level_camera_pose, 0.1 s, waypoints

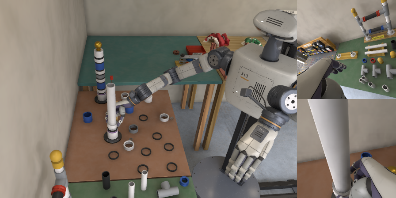R -138 913 991, -26 77 -58, -92 -1 40, 32, tips 15 15 124, 15 79 125, 6 45 65, -10 42 57, -22 42 52. L 303 599 495, 0 100 0, 73 0 68, 96, tips 15 12 123, 21 -106 124, 4 -106 125, -13 -107 122, -28 -104 102. Camera 1015, 3 61 80, 100 -5 0
R466728498474577442408499540032t500500500i500500500m500500500r500500500l500500500 L576650374500600500573500568096t500500500i500500500m500500500r500500500l500500500

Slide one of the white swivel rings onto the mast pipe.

R466732498474577442408499540017t500504500i500496500
